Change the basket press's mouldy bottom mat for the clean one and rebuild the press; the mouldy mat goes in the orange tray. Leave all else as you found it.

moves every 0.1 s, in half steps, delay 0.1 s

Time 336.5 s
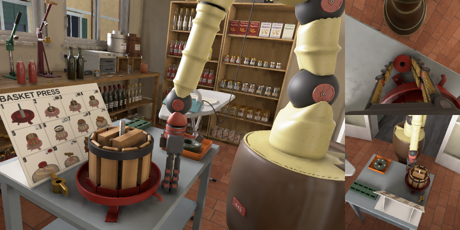C517 R507609417500600500507500400056e540440415

R501432501
R503416500
R503408500
R501406499
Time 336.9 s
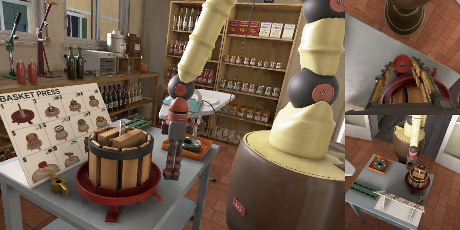C517 R507593417500600500507500400056e553430414

R501408499
R500406500
R500408500
R500406500
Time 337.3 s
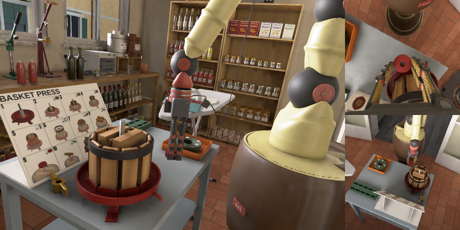C517 R507575417500600500507500400056e568420413

R503408500
R499408499500502500500
R476412492500510500500
R450416484500518500500
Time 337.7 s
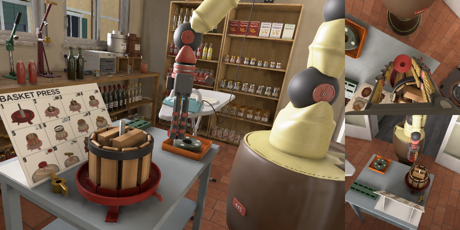C517 R506558416499600500505500400056e581414411

R423430476501528499500
R408444471500534500500
R404456469500536500500
R406462470499534501500
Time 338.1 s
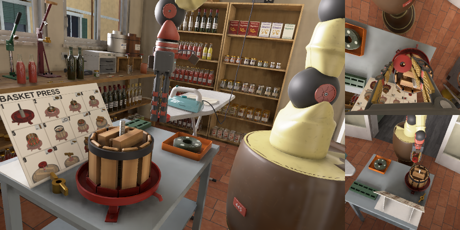C517 R488546410501600501483501401056e573415410

R411468471499534501500
R415476473500534503500
R426498476500530503500
R444520481500522503500
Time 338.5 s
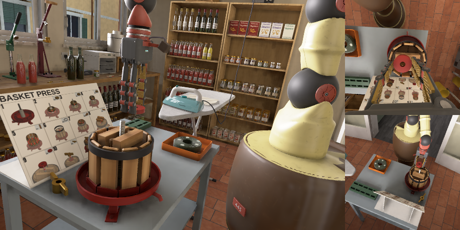C517 R471543404501600501461501408056e560418408

R471526489499512501500
R492520497
R503510500
hold
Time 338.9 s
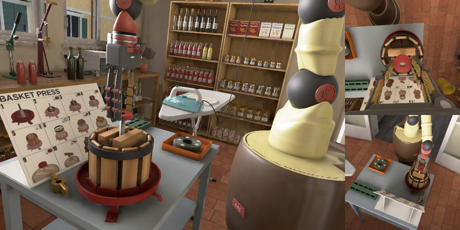C517 R467548403500600500456500410056e555421408

hold
hold
hold
hold
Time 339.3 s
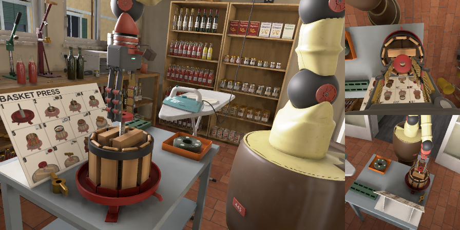C517 R467548403500600500456500410056e555421408

hold
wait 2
R504496502
hold
hold
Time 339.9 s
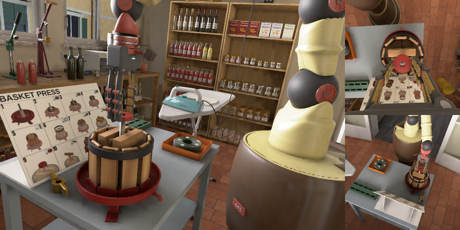C517 R467548403500600500456500410056e555421408

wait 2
R501498501
R501500504
R501504504
R501506501
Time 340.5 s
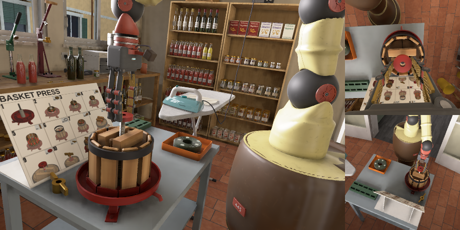C517 R467548404500600500456500410056e555421408

R503508500
R501506499
R503506500
R503506500
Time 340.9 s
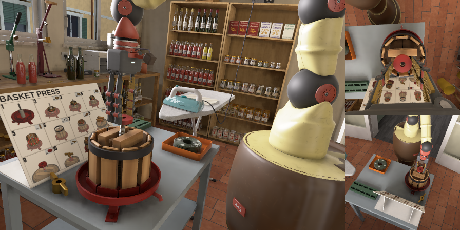C517 R467551404500600500456500410056e554422408

R503508500
R503506500
R501506499
R503506500
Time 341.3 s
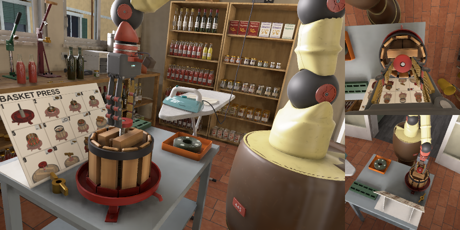C517 R467553404500600500456500410056e553423408

R503508500
R503508500
R503508500
R503506500
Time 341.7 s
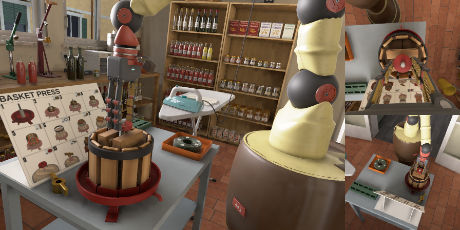C517 R467555404500600500456500410056e551424408

R503506500
R503506500
R503508500
R503508500
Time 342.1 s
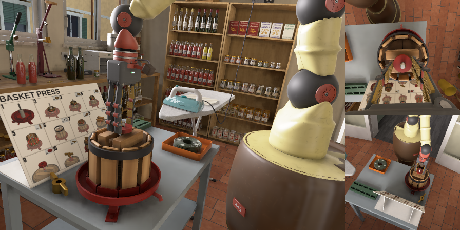C517 R467558404500600500456500410056e550424408

R503506500
R503504500
R503496500
hold
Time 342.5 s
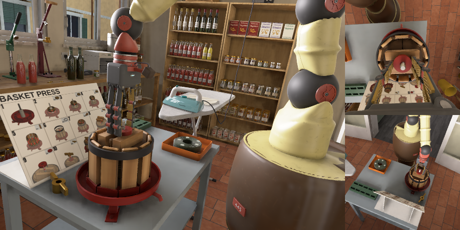C517 R467559404500600500456500410056e550425408

hold
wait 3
R500496500500500500519
hold
hold
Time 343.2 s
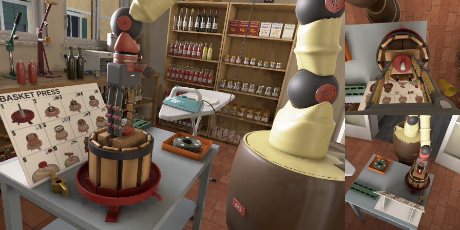C517 R467559403500600500456500410056e550425408

hold
hold
hold
R503498500
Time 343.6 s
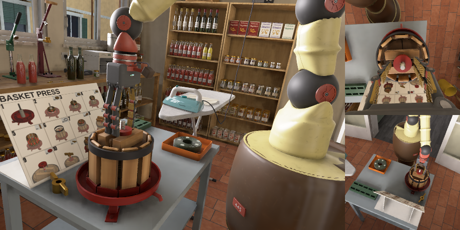C517 R467559403500600500456500410075e550425408

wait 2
R503496500
R503494500
R503490500
R503484500
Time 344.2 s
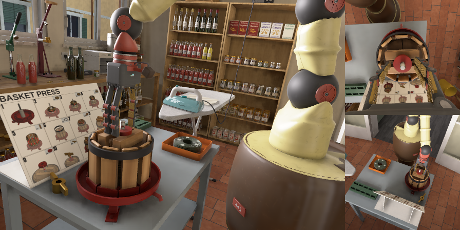C517 R467558403500600500456500410075e550424408

R503470500
R503462500
R503470500
R503488500
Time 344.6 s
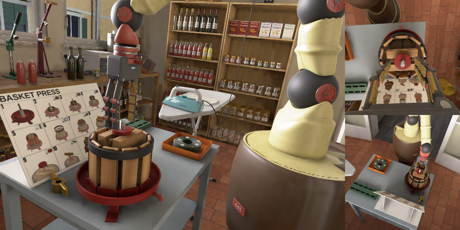C517 R467553403500600500456500410075e553423408

hold
hold
hold
hold
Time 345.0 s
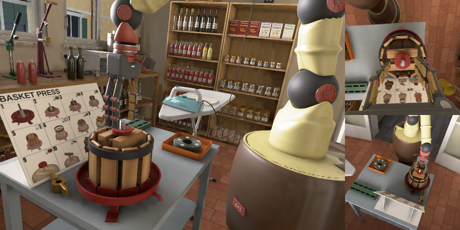C517 R467553403500600500456500410075e553423408

R493480498499502501481
R477464496500504500500
R444462492501510501500
R414476487500514500500
